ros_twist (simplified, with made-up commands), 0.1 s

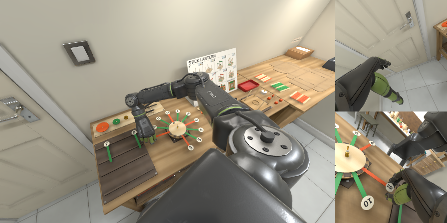R 388 -203 26, -6 2 -100, -98 21 6, 18, tips 15 30 124, 23 63 125, 6 63 125, -10 40 66, -22 39 60. L 325 494 344, 0 0 -100, -100 0 0, 96, tips 15 12 123, 21 -106 124, 4 -106 125, -13 -107 122, -28 -104 102. Base. Head -41 48. Camera 81 -50 606, 50 -44 -74, -66 -75 0

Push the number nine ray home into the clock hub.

right_twist: {linear: {x: -0.009, y: -0.018, z: 0.003}, angular: {x: 0.00, y: 0.00, z: 0.00}}
right_gripper: {position: 0.018}
right_thumb: {thumb_x: 0.000, thumb_y: 0.000, thumb_z: 0.000}
right_index: {index_x: 0.001, index_y: 0.014, index_z: 0.001}
right_middle: {middle_x: 0.000, middle_y: 0.000, middle_z: 0.000}
right_ring: {ring_x: 0.000, ring_y: 0.000, ring_z: 0.000}
right_little: {little_x: 0.000, little_y: 0.000, little_z: 0.000}
left_twist: {linear: {x: 0.000, y: 0.000, z: 0.000}, angular: {x: 0.00, y: 0.00, z: 0.00}}
left_gripper: {position: 0.096}
left_thumb: {thumb_x: 0.000, thumb_y: 0.000, thumb_z: 0.000}
left_index: {index_x: 0.000, index_y: 0.000, index_z: 0.000}
left_middle: {middle_x: 0.000, middle_y: 0.000, middle_z: 0.000}
left_ring: {ring_x: 0.000, ring_y: 0.000, ring_z: 0.000}
left_little: {little_x: 0.000, little_y: 0.000, little_z: 0.000}
cmd_vel: {linear: {x: 0.000, y: 0.000}, angular: {z: 0.00}}
head: {pan: 0.00, tilt: 0.00}
